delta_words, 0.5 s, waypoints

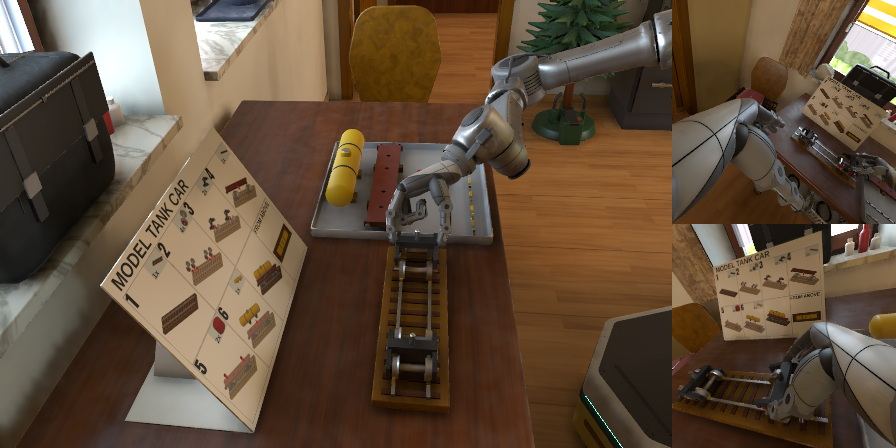R 112 612 814, -12 67 -73, -98 2 18, 45, tips 12 9 134, 16 91 136, 7 49 68, -11 47 60. L 436 415 497, -47 57 67, 76 -12 64, 104, tips 9 10 133, 25 -112 135, 6 -113 135, -11 -113 131. Base. Camera 707, -3 58 81, 100 5 0

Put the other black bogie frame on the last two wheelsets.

R down 12 close 15t499523498i502478498m500499500r500499500 L right 0 B500500500
